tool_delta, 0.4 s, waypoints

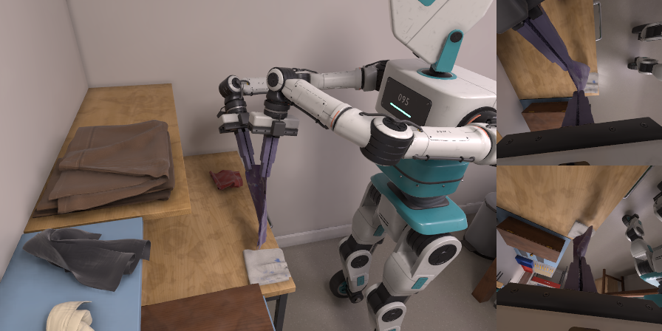R 20 545 818, 25 74 -62, 86 12 50, 4. L 62 517 750, -12 97 -19, 96 16 24, 3. Base. Camera 1575, 1 55 83, 100 -3 0

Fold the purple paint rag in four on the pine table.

R499500500499500499496 L500500501500501500498 B500500500
